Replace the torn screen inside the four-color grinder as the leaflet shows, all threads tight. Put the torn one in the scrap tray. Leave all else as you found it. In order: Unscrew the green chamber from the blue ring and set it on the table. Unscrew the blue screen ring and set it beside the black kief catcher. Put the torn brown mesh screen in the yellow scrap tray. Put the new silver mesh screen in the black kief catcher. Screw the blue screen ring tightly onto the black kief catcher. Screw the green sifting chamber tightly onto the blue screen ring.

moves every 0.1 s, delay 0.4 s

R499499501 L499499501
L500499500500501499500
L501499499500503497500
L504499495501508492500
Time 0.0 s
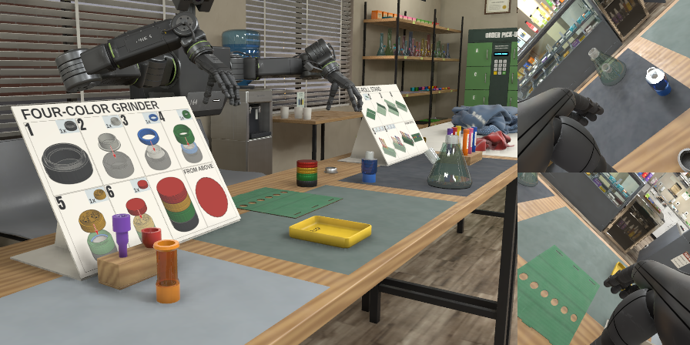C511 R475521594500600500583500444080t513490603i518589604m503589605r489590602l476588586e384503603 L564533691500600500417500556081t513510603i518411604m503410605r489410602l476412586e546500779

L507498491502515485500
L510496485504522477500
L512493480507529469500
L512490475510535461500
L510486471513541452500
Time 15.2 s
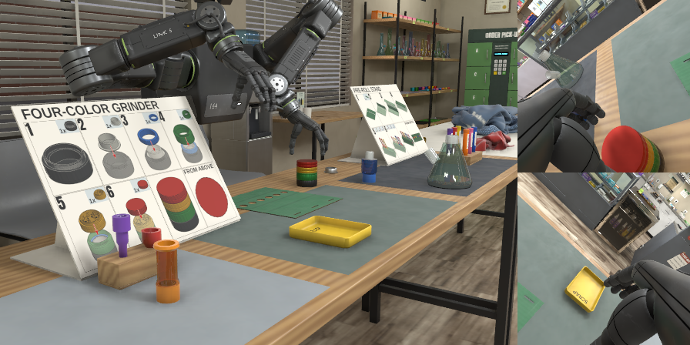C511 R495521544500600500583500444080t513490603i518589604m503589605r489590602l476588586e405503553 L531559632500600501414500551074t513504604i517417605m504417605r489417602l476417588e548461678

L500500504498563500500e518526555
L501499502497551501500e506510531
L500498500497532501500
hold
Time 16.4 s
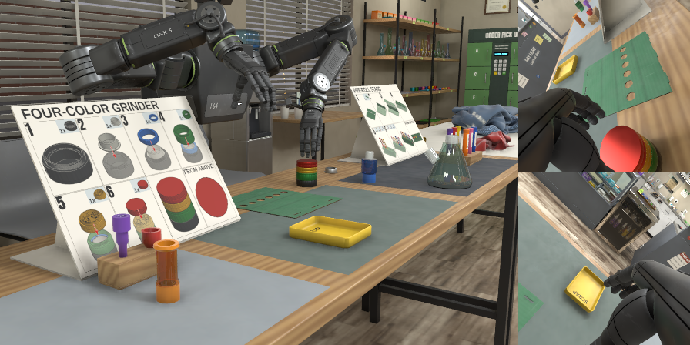C511 R495521544500600500583500444080t513490603i518589604m503589605r489590602l476588586e405503553 L531560633500600500518500598072t513503604i517419605m504418605r489417602l476417589e564475711

L500518502t501493500i500504500m500501500r500506500l500503500e504519498
L500512502t502483499i500509500m500502500e503512500
Lt502473496i500514499m500505499
Lt502472495i499516499m500507499r500503499
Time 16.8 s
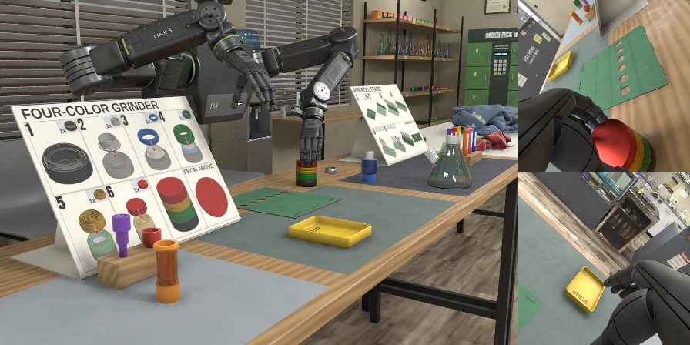C511 R495521544500600500583500444080t513490603i518589604m503589605r489590602l476588586e404503554 L531567633500600500519500598054t512494604i518428605m503428605r490431603l477430592e567485712

Li499517499m501508499r500504499l500501500
L500506502500498500500
L500508502500494500500
L499509502501484500500t503473495
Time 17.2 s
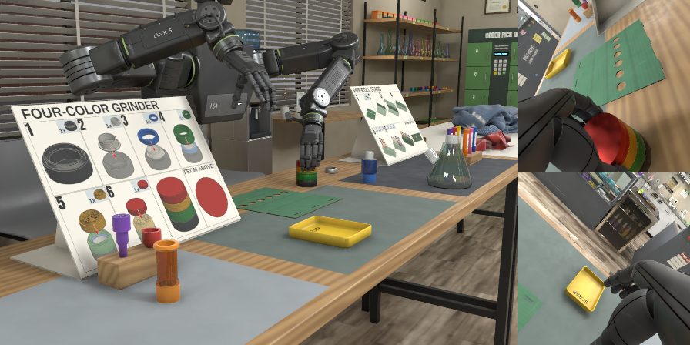C511 R495521544500600500583500444080t513490603i518589604m503589605r489590602l476588586e405503553 L531570633500600500518500598052t512492604i518427605m503427605r489433602l477431592e568487712

L499509501501471500500
L500509501501454500500e504544493
L500507501500440501500e499538472
L499506501500431501500e496520448
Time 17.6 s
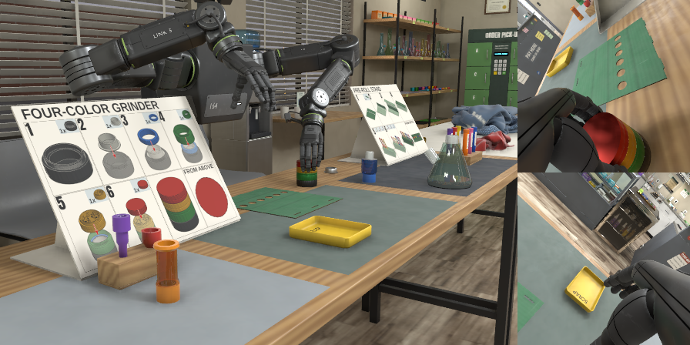C511 R495521544500600500583500444080t513490603i518589604m503589605r489590602l476588586e405503553 L531570633500600500512500599052t512492604i518427605m503427605r489434602l477432592e568490713

L498505500500428501500e483474415
L499505500500427500500e462437393
L501505501501427498500e445427394
L502504502501427497500e437440411
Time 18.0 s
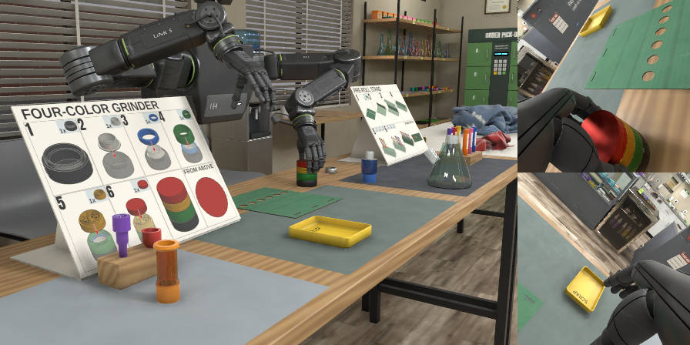C511 R495521544500600500583500444080t513490603i518589604m503589605r489590602l476588586e405503553 L531571633499600501452499588052t512491604i518427605m504427605r489434602l477432592e569501706

L502503502501426497500e447466436
L502502502501426498500e459485455
L502502502501426499500t501473495e471496469
L501502502501427500500i499516499r500501500e480500479
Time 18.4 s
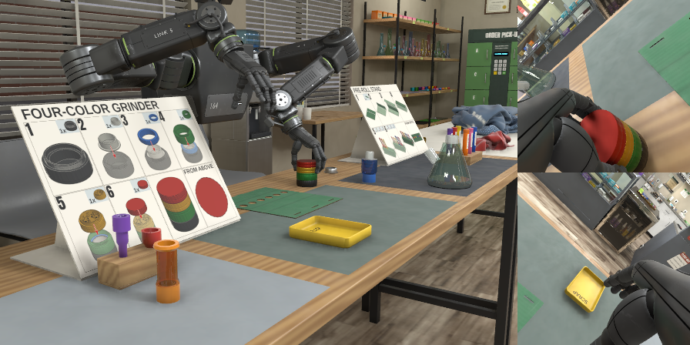C511 R495522544500600500583500444080t513490603i518589604m503589605r489590602l476588586e405503553 L531571632498600500403498523052t512491604i518427605m504427605r489434602l477432592e555480674

L501502502500427500500e488504486
L501503503500427500500e496507493
L501503503500427500500
L500502503500427500500
